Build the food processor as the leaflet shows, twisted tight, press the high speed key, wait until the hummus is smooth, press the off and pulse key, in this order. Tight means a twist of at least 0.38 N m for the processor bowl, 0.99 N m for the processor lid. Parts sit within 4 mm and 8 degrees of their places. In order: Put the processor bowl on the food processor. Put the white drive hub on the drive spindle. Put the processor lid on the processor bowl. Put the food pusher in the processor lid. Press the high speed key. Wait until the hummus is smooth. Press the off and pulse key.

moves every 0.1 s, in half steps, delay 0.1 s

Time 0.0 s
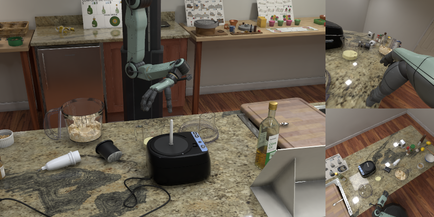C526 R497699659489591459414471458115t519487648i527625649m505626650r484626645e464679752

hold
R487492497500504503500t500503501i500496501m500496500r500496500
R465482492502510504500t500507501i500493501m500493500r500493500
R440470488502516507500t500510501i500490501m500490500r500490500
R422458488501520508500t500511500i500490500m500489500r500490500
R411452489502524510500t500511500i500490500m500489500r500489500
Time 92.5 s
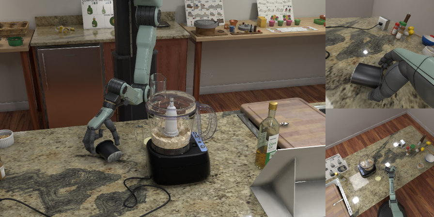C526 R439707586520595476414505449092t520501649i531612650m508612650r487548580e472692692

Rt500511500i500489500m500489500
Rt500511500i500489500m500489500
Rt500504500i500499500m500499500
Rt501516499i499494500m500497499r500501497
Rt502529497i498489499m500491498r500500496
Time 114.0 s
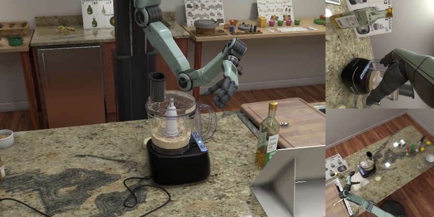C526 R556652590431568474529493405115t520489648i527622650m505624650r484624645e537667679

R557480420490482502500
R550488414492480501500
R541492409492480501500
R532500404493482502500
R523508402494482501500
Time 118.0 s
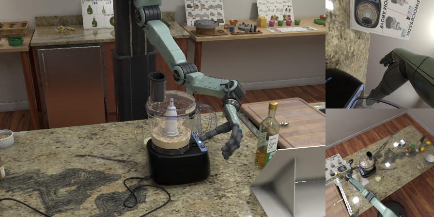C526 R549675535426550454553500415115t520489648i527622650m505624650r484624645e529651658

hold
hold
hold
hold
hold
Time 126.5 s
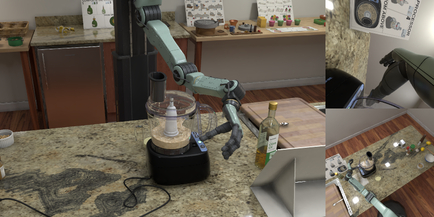C526 R549675535426550454553500415115t520489648i527622650m505624650r484624645e529651658

hold
hold
hold
hold
hold
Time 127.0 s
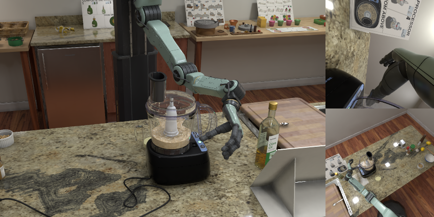C526 R549675535426550454553500415115t520489648i527622650m505624650r484624645e529651658

hold
hold
hold
hold
hold
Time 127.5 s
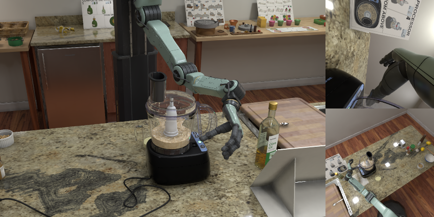C526 R549675535426550454553500415115t520489648i527622650m505624650r484624645e529651658

hold
hold
hold
hold
hold
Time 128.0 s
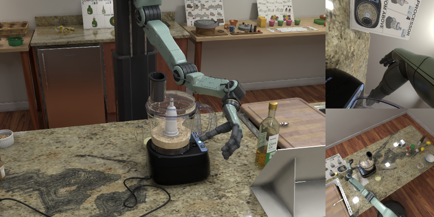C526 R549675535426550454553500415115t520489648i527622650m505624650r484624645e529651658

hold
hold
hold
hold
hold
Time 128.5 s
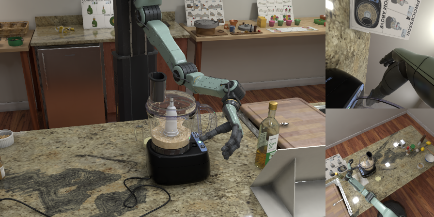C526 R549675535426550454553500415115t520489648i527622650m505624650r484624645e529651658

hold
hold
hold
hold
hold
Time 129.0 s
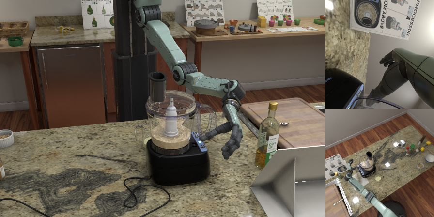C526 R549675535426550454553500415115t520489648i527622650m505624650r484624645e529651658

hold
hold
hold
hold
hold
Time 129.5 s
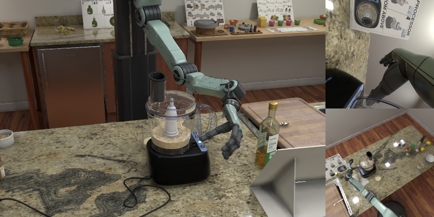C526 R549675535426550454553500415115t520489648i527622650m505624650r484624645e529651658

hold
hold
hold
hold
hold
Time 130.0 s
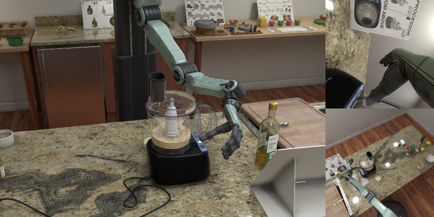C526 R549675535426550454553500415115t520489648i527622650m505624650r484624645e529651658

hold
hold
hold
hold
hold
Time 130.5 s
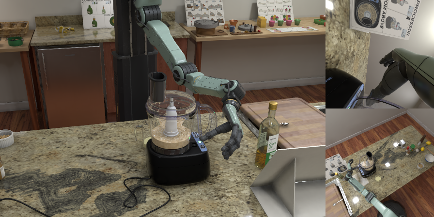C526 R549675535426550454553500415115t520489648i527622650m505624650r484624645e529651658

hold
hold
hold
hold
hold
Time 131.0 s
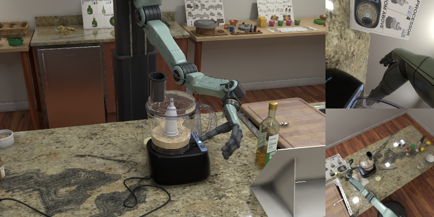C526 R549675535426550454553500415115t520489648i527622650m505624650r484624645e529651658

hold
hold
hold
hold
hold
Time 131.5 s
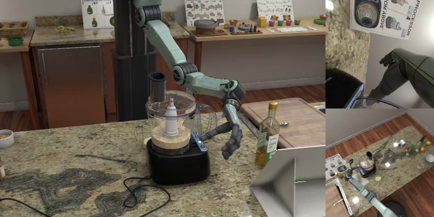C526 R549675535426550454553500415115t520489648i527622650m505624650r484624645e529651658

hold
hold
hold
hold
hold
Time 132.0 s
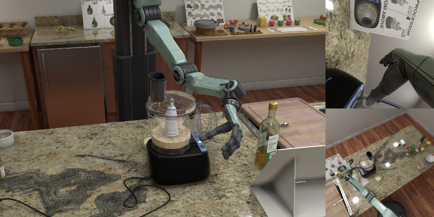C526 R549675535426550454553500415115t520489648i527622650m505624650r484624645e529651658

hold
hold
hold
hold
hold
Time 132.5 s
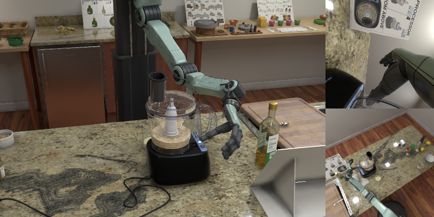C526 R549675535426550454553500415115t520489648i527622650m505624650r484624645e529651658

hold
hold
hold
hold
hold
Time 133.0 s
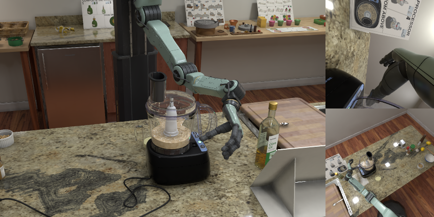C526 R549675535426550454553500415115t520489648i527622650m505624650r484624645e529651658

hold
hold
hold
hold
hold
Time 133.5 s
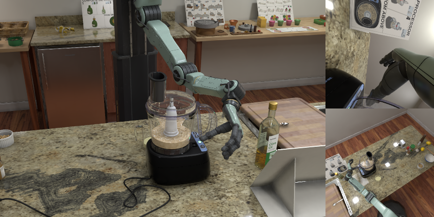C526 R549675535426550454553500415115t520489648i527622650m505624650r484624645e529651658

hold
hold
hold
hold
hold
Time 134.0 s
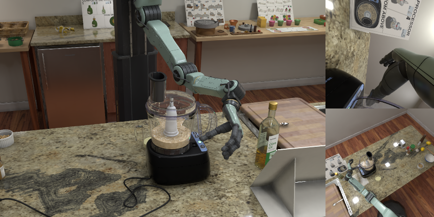C526 R549675535426550454553500415115t520489648i527622650m505624650r484624645e529651658

hold
hold
hold
hold
hold
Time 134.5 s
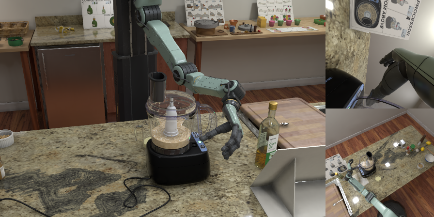C526 R549675535426550454553500415115t520489648i527622650m505624650r484624645e529651658

hold
hold
hold
hold
hold
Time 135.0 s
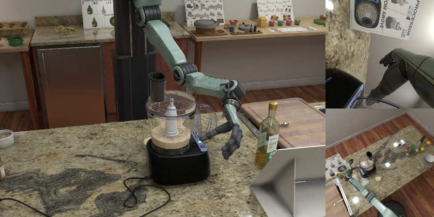C526 R549675535426550454553500415115t520489648i527622650m505624650r484624645e529651658

hold
hold
hold
hold
hold
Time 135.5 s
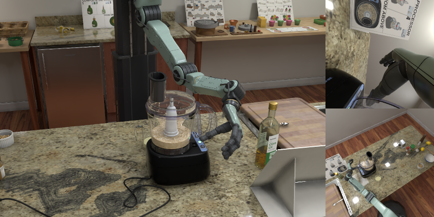C526 R549675535426550454553500415115t520489648i527622650m505624650r484624645e529651658

hold
hold
hold
hold
hold
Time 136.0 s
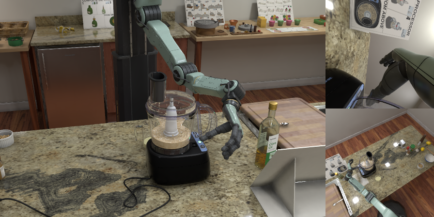C526 R549675535426550454553500415115t520489648i527622650m505624650r484624645e529651658

hold
hold
hold
hold
hold
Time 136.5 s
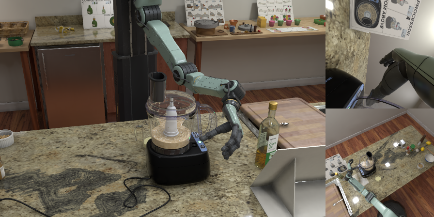C526 R549675535426550454553500415115t520489648i527622650m505624650r484624645e529651658

hold
hold
hold
hold
hold
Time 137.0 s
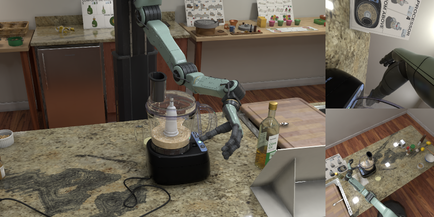C526 R549675535426550454553500415115t520489648i527622650m505624650r484624645e529651658

hold
hold
hold
hold
hold
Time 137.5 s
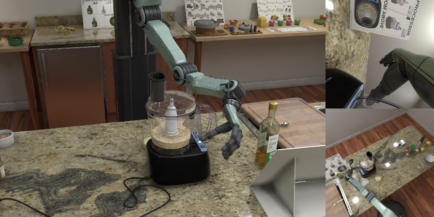C526 R549675535426550454553500415115t520489648i527622650m505624650r484624645e529651658

hold
hold
hold
hold
hold
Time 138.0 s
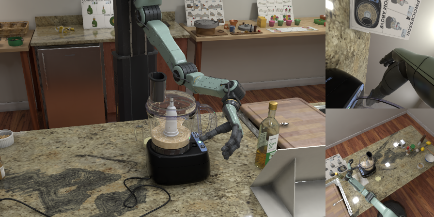C526 R549675535426550454553500415115t520489648i527622650m505624650r484624645e529651658

hold
hold
hold
hold
hold
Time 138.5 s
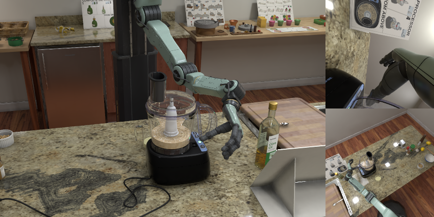C526 R549675535426550454553500415115t520489648i527622650m505624650r484624645e529651658

hold
hold
hold
hold
hold
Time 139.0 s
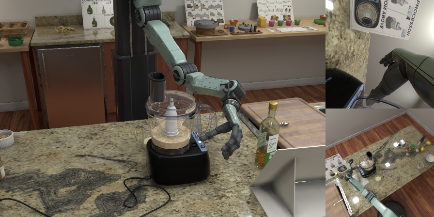C526 R549675535426550454553500415115t520489648i527622650m505624650r484624645e529651658

hold
hold
hold
hold
hold
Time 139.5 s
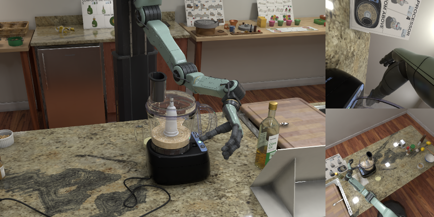C526 R549675535426550454553500415115t520489648i527622650m505624650r484624645e529651658

hold
hold
hold
hold
hold
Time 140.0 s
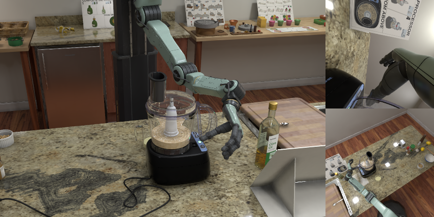C526 R549675535426550454553500415115t520489648i527622650m505624650r484624645e529651658

hold
hold
hold
hold
hold
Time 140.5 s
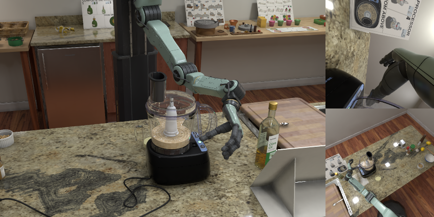C526 R549675535426550454553500415115t520489648i527622650m505624650r484624645e529651658

hold
hold
hold
hold
hold
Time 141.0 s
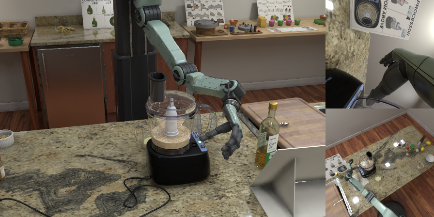C526 R549675535426550454553500415115t520489648i527622650m505624650r484624645e529651658

hold
hold
hold
hold
hold
